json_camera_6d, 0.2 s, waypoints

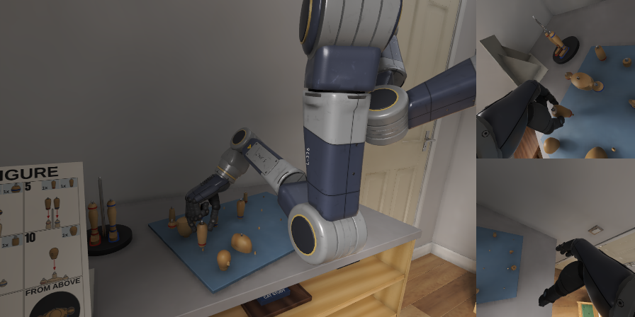R 322 -149 823, -4 97 22, -19 -22 96, 96, tips 15 -12 123, 21 106 124, 4 106 125, -13 107 122, -28 104 102. L -92 172 652, -1 100 9, 98 -1 22, 12, tips 15 -27 124, 15 -65 126, 7 -44 64, -10 -41 58, -21 -40 52. Base. Camera 394, 4 -97 -22
{"right": {"position": [0.322, -0.149, 0.823], "rotation": [-0.980, 0.007, -0.197, -0.193, -0.224, 0.955], "gripper": 0.096, "thumb": [0.015, -0.012, 0.123], "index": [0.021, 0.106, 0.124], "middle": [0.004, 0.106, 0.125], "ring": [-0.013, 0.107, 0.122], "little": [-0.028, 0.104, 0.102]}, "left": {"position": [-0.092, 0.172, 0.652], "rotation": [-0.219, -0.093, 0.971, 0.976, -0.015, 0.218], "gripper": 0.012, "thumb": [0.015, -0.027, 0.124], "index": [0.015, -0.065, 0.126], "middle": [0.007, -0.044, 0.064], "ring": [-0.010, -0.041, 0.058], "little": [-0.021, -0.040, 0.052]}, "base": [0.000, 0.000, 0.000]}

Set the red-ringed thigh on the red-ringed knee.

{"right": {"position": [0.321, -0.149, 0.823], "rotation": [-0.980, 0.005, -0.197, -0.193, -0.226, 0.955], "gripper": 0.096, "thumb": [0.015, -0.012, 0.123], "index": [0.021, 0.106, 0.124], "middle": [0.004, 0.106, 0.125], "ring": [-0.013, 0.107, 0.122], "little": [-0.028, 0.104, 0.102]}, "left": {"position": [-0.107, 0.153, 0.643], "rotation": [-0.232, -0.089, 0.969, 0.973, -0.013, 0.231], "gripper": 0.000, "thumb": [0.016, -0.033, 0.123], "index": [0.016, -0.060, 0.125], "middle": [0.007, -0.045, 0.065], "ring": [-0.010, -0.042, 0.059], "little": [-0.021, -0.041, 0.053]}, "base": [0.000, 0.000, 0.000]}
